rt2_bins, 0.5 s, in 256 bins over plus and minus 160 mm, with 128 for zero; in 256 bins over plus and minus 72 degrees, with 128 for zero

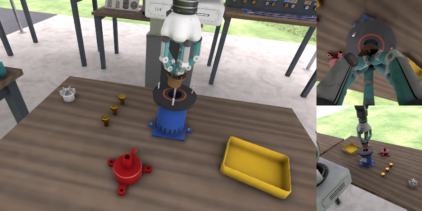R 539 78 225, 0 -1 -100, 48 88 -1, 9, tips 0 -6 145, 11 -1 143, 11 11 144, -10 12 144, -11 -1 143. Base. Camera 1047 107 475, -79 -11 -60, -19 98 7

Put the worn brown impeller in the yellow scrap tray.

0 138 157 144 128 128 128 206 128 128 128 128 128 128 128 128 128 128 128 128 128 128 128 128 128 128
